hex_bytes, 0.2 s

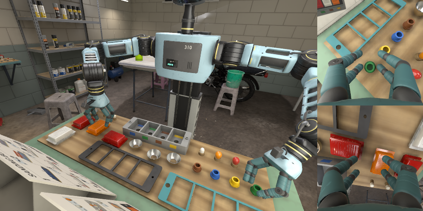R -241 378 556, 0 100 0, -98 0 22, 53, tips 19 -35 131, 19 34 131, -19 34 131, -19 -34 131. L 313 413 285, -59 79 -18, -29 0 96, 32, tips 19 24 131, 19 -24 131, -19 -24 131, -19 24 131. Base. Camera 464, 2 47 89, 100 -4 0

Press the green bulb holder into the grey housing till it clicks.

8008008008008008008688008008008008008008008008008008008007FD805804800800800B46800800800800800800800800800800800800800800800
